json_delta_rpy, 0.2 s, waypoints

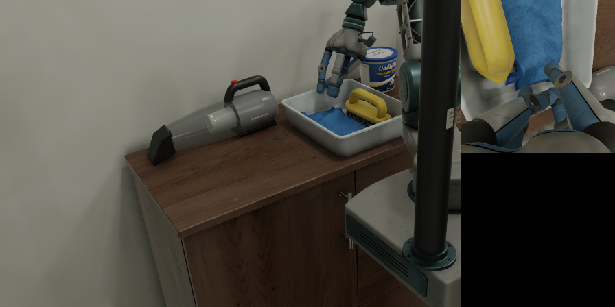R 551 -74 89, -14 49 -86, 77 60 22, 0, tips 0 24 146, 25 0 167, 0 35 168, -27 0 168. Camera -618 726 694, 81 -32 -48, -43 -89 -13

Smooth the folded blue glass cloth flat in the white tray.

{"arm": {"position": {"x": -0.7, "y": -4.9, "z": -6.6}, "rotation": {"roll": 0.3, "pitch": 0.1, "yaw": 0.5}, "thumb": {"thumb_x": 0.0, "thumb_y": 3.4, "thumb_z": -4.0}, "index": {"index_x": 0.1, "index_y": 0.0, "index_z": 0.0}, "middle": {"middle_x": 0.0, "middle_y": -5.2, "middle_z": -0.6}, "ring": {"ring_x": -0.1, "ring_y": 0.0, "ring_z": -0.6}}}
